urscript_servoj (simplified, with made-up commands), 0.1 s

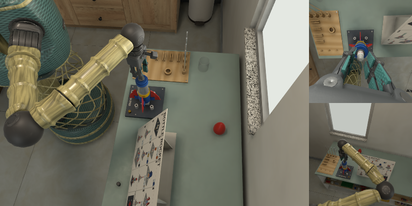R joints 154 73 39 121 -71 -92 75, 562 -425 280, 1 0 -100, -57 -82 -1, 32. Torso joints 595. Base. Camera 577 -1101 1236, 2 47 -88, 99 -16 -6
servoj([2.6857, 1.2679, 0.6876, 2.1099, -1.2381, -1.5986, 1.3127])
rq_move(181)
set_torso([0.595])
set_base([0.000, 0.000, 0.0000])

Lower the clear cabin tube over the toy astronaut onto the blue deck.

servoj([2.6876, 1.2353, 0.7089, 2.0717, -1.2043, -1.6134, 1.2944])
set_torso([0.596])
set_base([0.000, 0.000, 0.0002])
